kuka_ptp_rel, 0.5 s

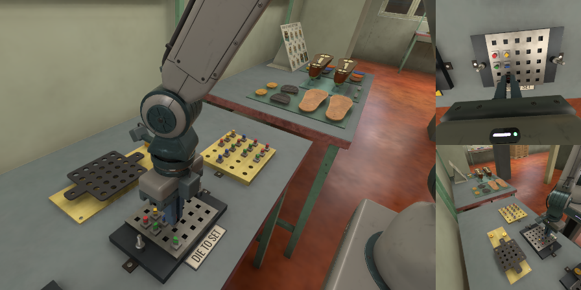R joints -18 28 4 124 -4 27 19, 442 144 73, 0 0 -100, 9 -100 0, 8. Torso joints 545. Base. Camera 209 360 448, 48 -69 -55, -78 -62 9

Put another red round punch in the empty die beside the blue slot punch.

PTP_REL {A1 -0.10, A2 0.68, A3 -0.09, A4 0.06, A5 -0.07, A6 -0.71, A7 0.09}
GRIP(0.0)
